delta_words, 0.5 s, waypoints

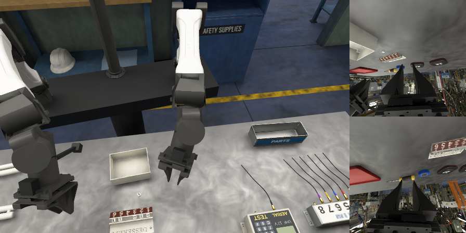R -264 538 160, 8 74 -66, 98 -17 -8, 28. L -1 563 244, -25 73 -63, 95 6 -31, 24. Camera 645, 0 77 64, 100 0 0

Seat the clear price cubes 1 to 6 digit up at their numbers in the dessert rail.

R left 38 up 13 near 2 cw 3 open 3 L left 43 down 17 near 6 cw 19 tipright 3 close 3
